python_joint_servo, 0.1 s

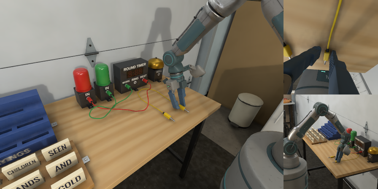R joints -21 39 105 -6 56 -170, 463 142 18, -29 -21 -93, 28 -95 12, 29. Torso joints 119. Base. Camera -51 550 471, 79 -28 -55, -31 -95 4
arm.servo_j([-0.366, 0.689, 1.832, -0.107, 0.979, -2.959])
arm.gripper.move(0.029)
torso.move(0.119)
base.move(0.000, 0.000, 0.000)

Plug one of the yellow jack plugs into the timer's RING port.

arm.servo_j([-0.366, 0.692, 1.831, -0.107, 0.977, -2.959])
arm.gripper.move(0.000)
